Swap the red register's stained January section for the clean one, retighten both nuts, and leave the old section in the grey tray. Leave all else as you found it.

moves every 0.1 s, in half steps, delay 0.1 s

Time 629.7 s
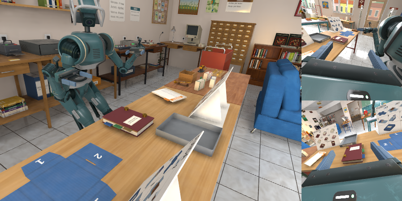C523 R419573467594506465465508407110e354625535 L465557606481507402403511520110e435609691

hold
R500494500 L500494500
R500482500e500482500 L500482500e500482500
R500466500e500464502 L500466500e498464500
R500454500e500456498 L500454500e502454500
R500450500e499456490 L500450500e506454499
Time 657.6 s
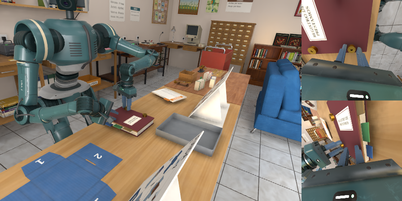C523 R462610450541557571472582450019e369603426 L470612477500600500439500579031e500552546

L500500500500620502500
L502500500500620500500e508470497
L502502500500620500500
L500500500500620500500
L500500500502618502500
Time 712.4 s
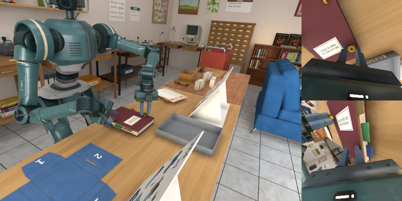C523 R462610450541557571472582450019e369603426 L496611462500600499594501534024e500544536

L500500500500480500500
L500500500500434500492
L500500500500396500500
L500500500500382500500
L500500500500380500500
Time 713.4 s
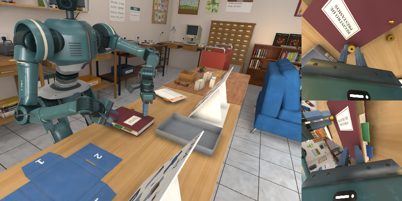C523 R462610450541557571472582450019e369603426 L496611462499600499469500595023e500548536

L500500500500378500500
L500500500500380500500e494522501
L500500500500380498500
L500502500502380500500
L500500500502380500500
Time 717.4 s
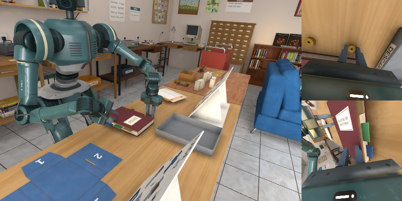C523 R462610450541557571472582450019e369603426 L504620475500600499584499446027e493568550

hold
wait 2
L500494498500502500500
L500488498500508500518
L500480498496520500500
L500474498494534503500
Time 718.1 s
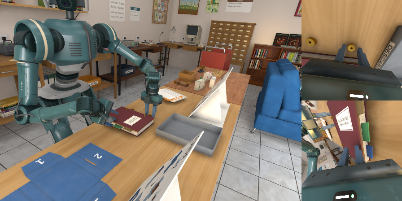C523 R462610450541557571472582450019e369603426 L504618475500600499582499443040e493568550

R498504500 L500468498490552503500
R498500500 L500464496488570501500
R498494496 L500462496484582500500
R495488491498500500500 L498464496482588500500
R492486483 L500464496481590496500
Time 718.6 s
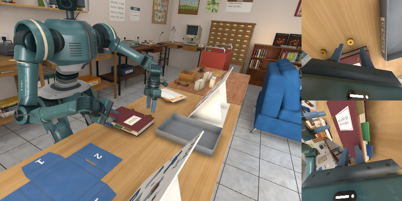C523 R462609450541557571472582450020e370603426 L503609474496599489536491407051e496563554

R487490479 L500464496481592494500
R487500477 L498466496479592493500
R487508477 L497466494477590491500
R490514483 L497470492476588489500
R495516491 L497470488476588487500
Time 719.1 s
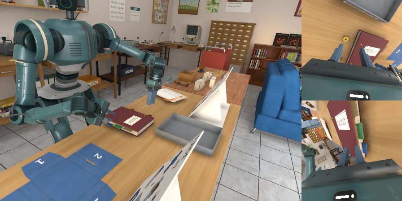C523 R459609444541558570472581449020e367602423 L503600473488596476454474415051e497558559

R498514496 L496474484476586485500
R500508498 L495478478473584481500
R500504498 L493482473471584479500
L490482469469584478500
L492484467469582476500
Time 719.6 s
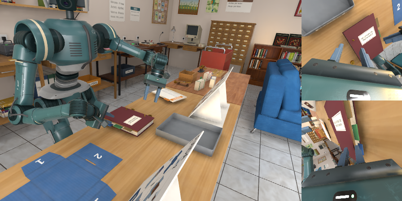C523 R458611443541558570472582449020e366602423 L501593468482592465405474482051e498556560

L494486468471576475500
L493488473475566477500
L493490479480552482500
L496494486484536488500
L497496490489522493500
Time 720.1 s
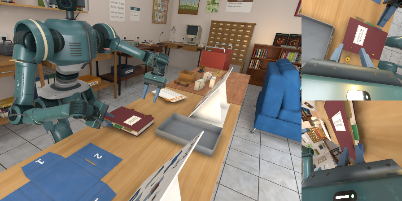C523 R458611443541558570472582449020e366602423 L500590460476587457410496543051e498556556

L498498496496512497500
hold
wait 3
R502502502
R502506504
R503510506500500498500
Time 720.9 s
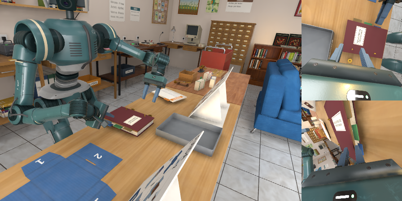C523 R458611443541558570472581449020e366602423 L499589460475586456413500550051e498557556

R505512509
R507510509
R507506509
R505504509498500500500
R503502508
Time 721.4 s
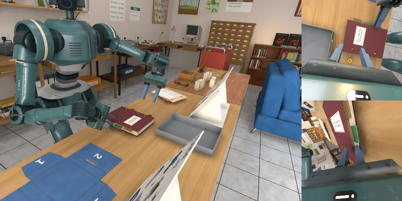C523 R460614445542558570473582449020e366602425 L499590460475586456413500550051e498557556

R503498506500500500500
R502496504502500500500
R500492502506500497500
R500488500509500495500
R502484502511500493500
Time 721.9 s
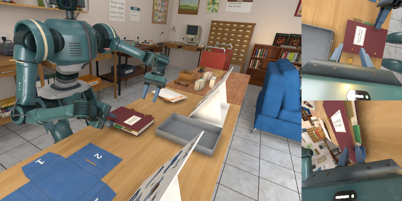C523 R460613447542557571473582450020e367603425 L499590460475586456413500550051e498557556

R502482504513500492500
R503484506517498490500e502506518
R505486507519498490500
R505488509519500490500
R505490509519500488500
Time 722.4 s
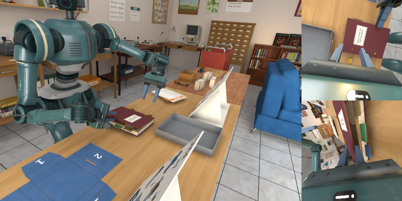C523 R461609448545543578480590462020e367604428 L499590460475586456413500550051e498557556

R505492509519500488500
R505494507519500490500
R503496506513500492500
R502498504509500495500
hold
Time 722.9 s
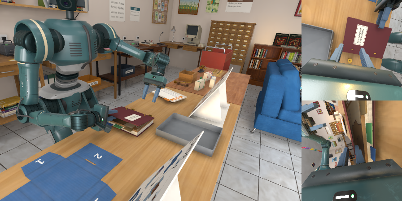C523 R462607450548526584489597477020e367605433 L499590460475586456413500550051e498557556

hold
hold
R500500502500500500480
hold
hold
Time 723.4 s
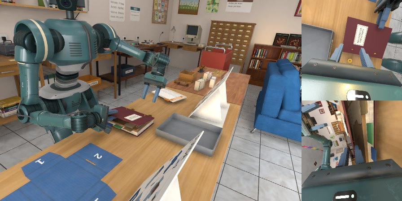C523 R462607450549523584490597479014e367605433 L499590460475586456413500550051e498557556

hold
R500498500
hold
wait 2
R500498500
R500494500
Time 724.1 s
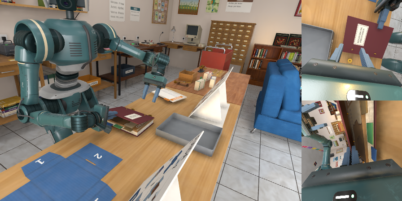C523 R462607450548524584490597479003e367605433 L499590460475586456413500550051e498557556

R500488500
R500484500
R498480498
R495476495
R490474485498502500500
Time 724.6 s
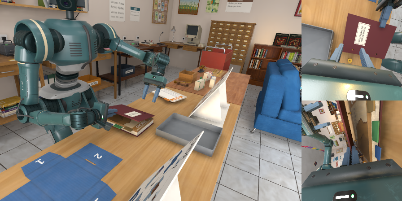C523 R462603450548523584490597479003e367605433 L499590460475586456413500550051e498557556

R483474474496504502500e491496489 L500500498
R473476459493506505500e482494482 L495502493
R463478444491508507500e470490471 L490506485
R453478431487512510500e461486465 L481512474
R448478424485514512500e457482461 L473516463
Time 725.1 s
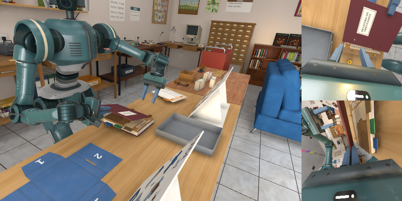C523 R455597439552531579484595473003e363603428 L498590458475586456413500550051e498557554

R448480422484516514500e457478459 L466522452
R450480422484516514500e459474463 L461524446
R448480420484514514500e461472463 L457526443
R446478420483514512500e461470465 L456526441
R448480422483516512500e464472466 L459528443
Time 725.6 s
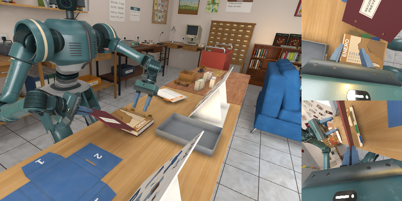C523 R441591417558550565467587463003e351597417 L488597444474586456413500550051e496560543

R450480426483516512500e468472468 L463526448
R458482437487512512500e468468470 L471526461
R465484448491510509500e460458467 L478522472
R477490465493506505500e467466476 L488518485
R487494477494504503500 L495514493
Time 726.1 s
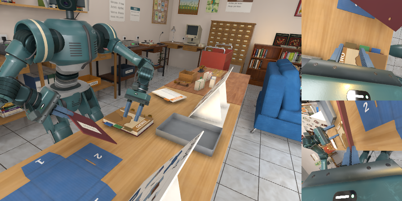C523 R429587400559563551453578458003e341588408 L479603433474586456413500550051e493564532

R495498489
hold
hold
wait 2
L500504498
L498510496
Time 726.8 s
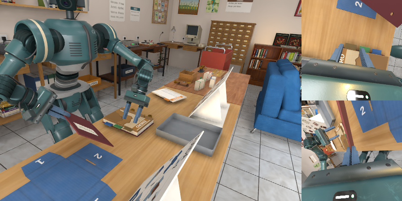C523 R428586398559564549452577457003e339585407 L479605432474586456413500550051e492564531

L495520491500498500500
L493526489
L495530489
L497532492
L498528496
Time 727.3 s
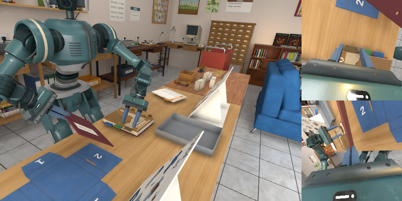C523 R428586398559564549452577457003e339585407 L478610430475586456413500549051e490566529

L498522498500498500500
L500514498
L500510500
L500506500
hold
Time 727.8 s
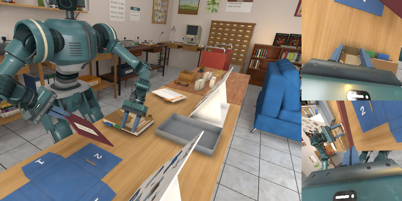C523 R428586398559564549452577457003e339585407 L478615429475586456413500548051e489569528

hold
L500500500500500500460
L500500500500500500460
L500500500500500500460
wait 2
L500500500500500500460
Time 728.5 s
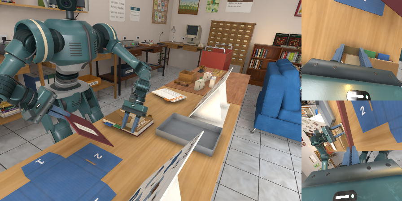C523 R428586398559564549452577457003e339585407 L478616429475586456412500548044e489569528

L500500500500500500490
L500500500500500500490
L500500500500500500490
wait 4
L500496500
L500492500
L500484500
L500476502
L500470502
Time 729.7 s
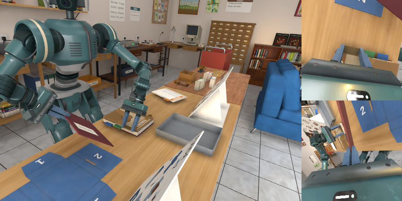C523 R428586398559564549452577457003e339585407 L478614429475586455412500548044e489568529

L502466502
L507466511
L517468524502498500500
L532474544502494500500
L544476561502492502500
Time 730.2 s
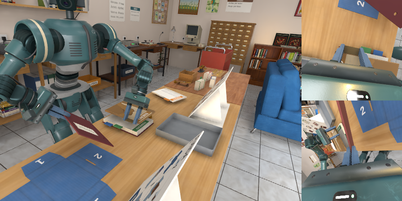C523 R428586398559564549452577457003e339585407 L480605433476586455412500547044e492565531

L554480576502490502500
L559482583502490500500
L564482589502490500500
L564482591502488502500
L564484589502488502500
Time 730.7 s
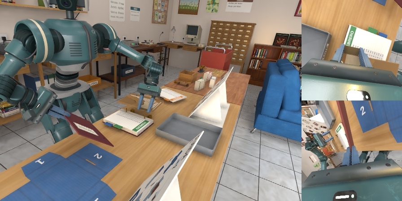C523 R428586398559564549452577457003e339585407 L496600454481586453408500538044e496562551

L564484589504488500500
L562484589502490500500
L561484587502490502500
L554484578502490502500
L546486565502492500500
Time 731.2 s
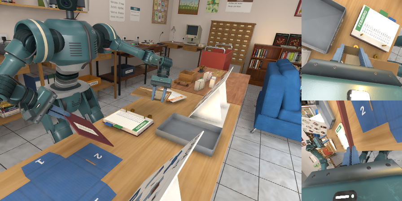C523 R428586398559564549452577457003e339585407 L513596478485587452404499528044e495557572

L532492546502494500500
L520494530502496500500
L510496513
L502498504
hold
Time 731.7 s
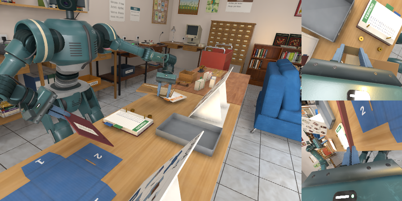C523 R428586398559564549452577457003e339585407 L519594487488587452403500525044e493554580

hold
L498500500502500502500 B501499497
B504495487
B508490472
B512485457
L500498498 B515481446
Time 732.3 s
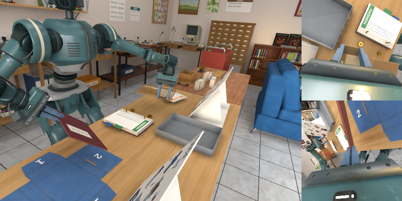C523 R422586392562564545450576460003e335585406 L519594476484587453405499530044e496554573

B518478436
B519475430
B520474427
B519474427
B518476431
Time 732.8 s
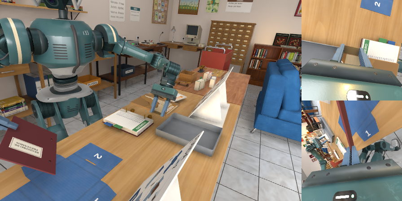C523 R394586370571564529441577474003e314585406 L508594428473587459415499553044e510554529

B517478436
B515481446
B512485458
B508490472
B504495485
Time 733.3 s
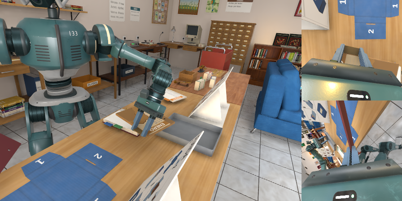C523 R367586359575564514437577486003e295585410 L491594392465587465428499569044e514554488

R500498502
hold
hold
hold
L509500505
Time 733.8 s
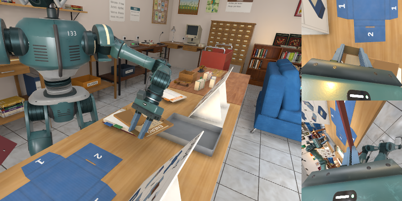C523 R365586359575564513437577487003e293585411 L489594390465587465429499570044e513554483

L522502511502498500500
L541504519500494500500
L558508525500492500500
L577510533502492500500
L590512541502490500500
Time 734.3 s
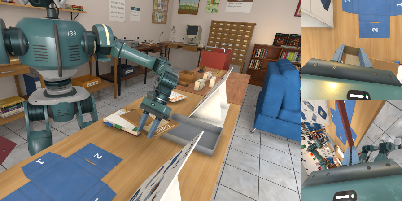C523 R365586359576564513437577487003e293585411 L499596394466587463426500567044e514553488

L596514544500488500500
L596514544500488500500
L594514543502488500500
L596514542502488500500
L596512542500490500500
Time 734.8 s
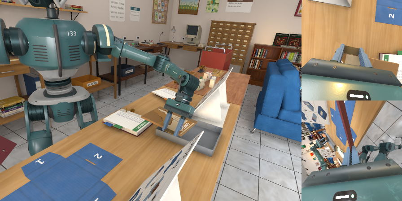C523 R365586359576564513437577487003e293585411 L525600405470587460419500559044e515550497

L594514545500490500500
L588516541502490500500
L581516536502490500500
L562514529502492500500
L545512521502494500500
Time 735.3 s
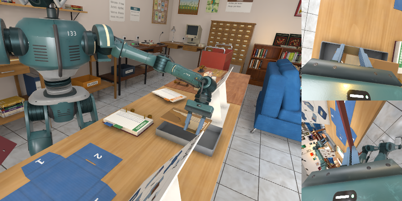C523 R365586359576564513437577487003e293585411 L549604416473586457414499552044e515550496

L526508511502496500500
L511506505
hold
hold
hold
hold
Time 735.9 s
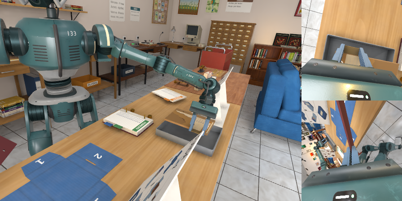C523 R365586359576564513437577487003e293585411 L554606418475586456413500550044e515551494

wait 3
L500500502
hold
L500498502
hold
hold
L500502500
L500508498
L498516496
L498522496
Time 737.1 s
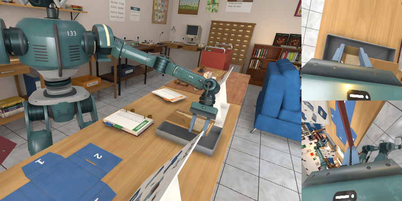C523 R365586359576564513437577487003e293585411 L554607418475586456413500550044e515551494

L498530496
L500536496
L500536498
L500532500
L500524502
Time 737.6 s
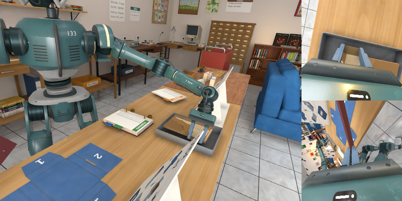C523 R365586359575564513437577487003e293585411 L554616417474586456413499550044e514555491

L500516502
L498508500
L498504500
hold
L500500502500500500513
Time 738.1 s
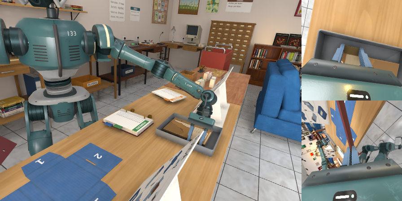C523 R365586359576564513437577487003e293585411 L554620417475586456413500550044e513556489

hold
L500500500
hold
hold
hold
L500496500
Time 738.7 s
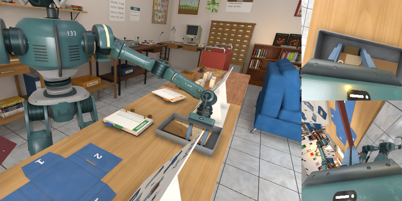C523 R365586359576564513437577487003e293585411 L554620417475586456413500550057e513556489

L500488500
L500478502
L500468500
L496458500498502502500
L488452503498506502500
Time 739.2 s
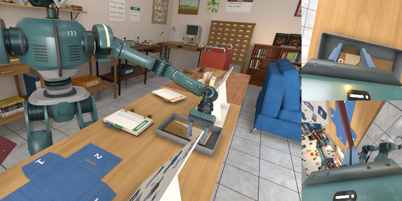C523 R365586359576564513437577487003e293585411 L554614417474586456413500550057e514555491

L473450509498514502500
L458450515499522504500
L438450522497532508500
L427454525495538511500
L431460527497538508500
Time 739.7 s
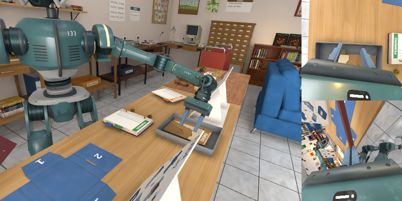C523 R365586359576564513437577487003e293585411 L542601421463584461425497566057e515550498

L440468524497532506500
L458478515497522506500
L473486509499514504500
L488494503500508502500
hold
